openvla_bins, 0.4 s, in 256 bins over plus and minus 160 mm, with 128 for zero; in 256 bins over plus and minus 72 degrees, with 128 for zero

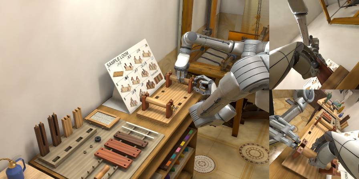R 278 -58 1724, 7 82 57, -52 51 -68, 26, tips 15 26 134, 26 68 135, 7 68 135, -11 47 60. L 349 -32 1696, -85 -24 47, -11 95 29, 34, tips 14 -26 134, 25 -76 135, 6 -76 135, -11 -43 71. Base. Camera 1678, -2 -86 -51

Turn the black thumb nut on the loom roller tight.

129 128 128 128 128 128 27 128 128 128 128 128 128 128 128 128 128 128 128 128 128 128 146 133 118 84 128 128 128 128 128 128 128 128 128 128 128 128 128 128 128
